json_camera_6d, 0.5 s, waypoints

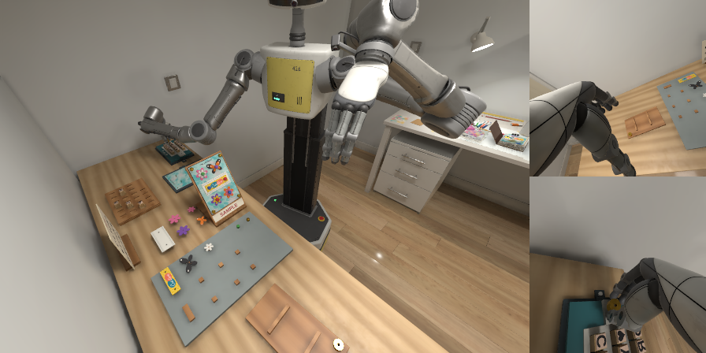R -614 -231 1384, 4 78 62, -14 -61 78, 17, tips 16 33 134, 25 67 135, 6 67 135, -11 45 61. L 158 -75 462, 4 78 63, 52 -55 65, 104, tips 9 10 133, 25 -112 135, 7 -113 135, -11 -113 131. Base. Camera 712, -4 -78 -63
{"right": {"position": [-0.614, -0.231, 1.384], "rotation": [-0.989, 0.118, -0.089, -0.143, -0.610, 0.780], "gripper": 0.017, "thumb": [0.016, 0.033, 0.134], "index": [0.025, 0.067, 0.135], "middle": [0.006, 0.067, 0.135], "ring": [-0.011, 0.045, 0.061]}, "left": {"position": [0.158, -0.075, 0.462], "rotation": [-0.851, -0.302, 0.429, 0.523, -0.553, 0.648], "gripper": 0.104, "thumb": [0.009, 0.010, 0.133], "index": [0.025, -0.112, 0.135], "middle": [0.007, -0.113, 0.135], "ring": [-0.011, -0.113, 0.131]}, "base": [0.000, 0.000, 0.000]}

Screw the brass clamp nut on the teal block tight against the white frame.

{"right": {"position": [-0.616, -0.232, 1.384], "rotation": [-0.582, -0.491, 0.648, 0.812, -0.390, 0.434], "gripper": 0.004, "thumb": [0.016, 0.034, 0.134], "index": [0.025, 0.067, 0.135], "middle": [0.006, 0.066, 0.134], "ring": [-0.011, 0.046, 0.060]}, "left": {"position": [0.158, -0.075, 0.462], "rotation": [-0.851, -0.302, 0.429, 0.523, -0.553, 0.648], "gripper": 0.104, "thumb": [0.009, 0.010, 0.133], "index": [0.025, -0.112, 0.135], "middle": [0.007, -0.113, 0.135], "ring": [-0.011, -0.113, 0.131]}, "base": [0.000, 0.000, 0.000]}
